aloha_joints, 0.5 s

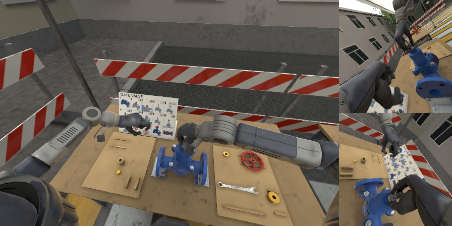R joints 35 80 -94 111 58 -57 36, 429 0 1019, 2 2 -100, 67 74 2, 15, tips 13 29 125, 23 60 125, 6 59 122, -10 41 60, -22 40 55. L joints 75 60 -88 87 120 -60 -74, 478 201 998, 17 -42 -89, -33 83 -45, 13, tips 18 -27 107, 17 -67 107, 6 -43 74, -10 -40 66, -22 -39 59. Torso joints 651. Base. Camera 111 14 1515, 70 12 -70, 17 -99 0
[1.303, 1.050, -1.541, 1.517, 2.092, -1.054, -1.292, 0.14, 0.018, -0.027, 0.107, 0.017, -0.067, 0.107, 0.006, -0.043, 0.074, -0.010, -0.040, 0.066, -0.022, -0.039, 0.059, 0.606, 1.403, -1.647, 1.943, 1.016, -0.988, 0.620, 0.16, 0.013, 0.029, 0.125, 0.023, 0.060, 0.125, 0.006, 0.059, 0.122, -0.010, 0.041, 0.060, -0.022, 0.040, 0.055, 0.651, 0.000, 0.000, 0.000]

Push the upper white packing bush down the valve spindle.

[1.298, 1.053, -1.538, 1.513, 2.094, -1.055, -1.290, 0.14, 0.018, -0.027, 0.107, 0.017, -0.067, 0.107, 0.006, -0.043, 0.074, -0.010, -0.040, 0.065, -0.022, -0.039, 0.059, 0.546, 1.358, -1.670, 1.971, 0.824, -1.145, 0.937, 0.00, 0.015, 0.039, 0.123, 0.023, 0.057, 0.124, 0.006, 0.059, 0.124, -0.010, 0.041, 0.062, -0.021, 0.039, 0.057, 0.649, 0.000, 0.000, 0.000]
